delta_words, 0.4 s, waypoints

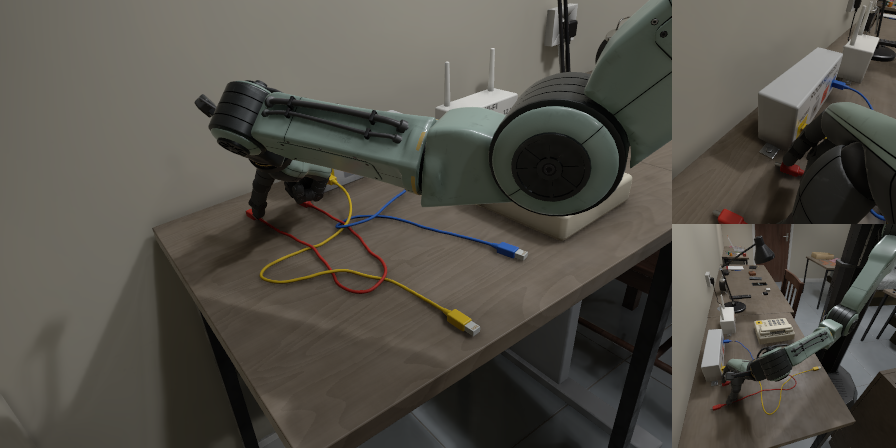R -134 379 734, -36 88 31, 72 5 69, 49, tips 20 10 149, 20 103 151, 8 53 90, -13 49 79. Base. Camera 1172, -6 51 86, 99 11 0

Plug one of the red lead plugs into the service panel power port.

R right 7 down 5 near 8 tipnear 1 open 1t500500500i498500499m500500500r500500500 B500500500
